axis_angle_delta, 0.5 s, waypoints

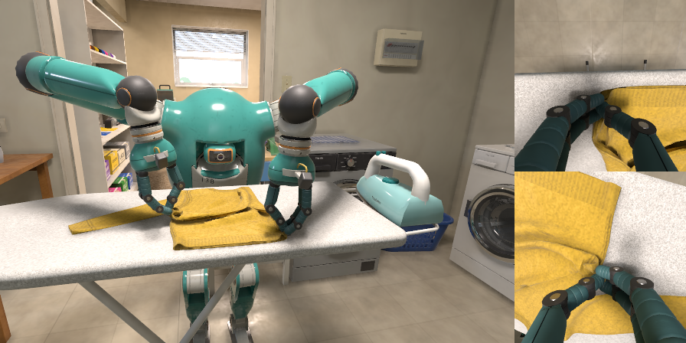R 513 -153 918, 1 17 -99, 37 -92 -16, 0, tips 0 -3 144, 12 2 146, -12 5 147. L 616 82 905, -1 -6 -100, -7 -100 6, 0, tips 0 3 145, 12 -3 147, -12 -4 147. Camera 1114 -95 1165, -94 22 -28, 22 98 2

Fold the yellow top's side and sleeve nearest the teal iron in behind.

right position: -0.6 -0.5 0.0; rotation: 0.21 0.31 -0.93 1.4; thumb: 0.0 2.3 -1.5; index: 0.0 -2.0 -1.2; middle: 0.0 -2.3 -1.3
left position: 0.3 -0.7 2.0; rotation: 0.99 -0.12 0.02 2.4; thumb: 0.0 -2.7 -1.8; index: 0.0 2.1 -1.2; middle: 0.0 2.2 -1.2
